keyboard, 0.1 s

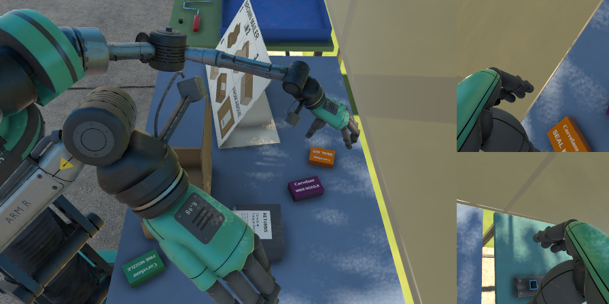R -7 420 185, 1 100 0, 86 -1 -52, 96, tips 15 -12 123, 21 106 124, 4 106 125, -13 107 122, -28 104 102. L 272 755 698, 10 98 15, -93 4 35, 96, tips 15 9 124, 21 -102 126, 4 -102 125, -12 -103 122, -28 -101 104. Base. Camera 876, 0 76 65, 100 0 0

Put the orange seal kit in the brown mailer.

L> f15 w4 i2 q1
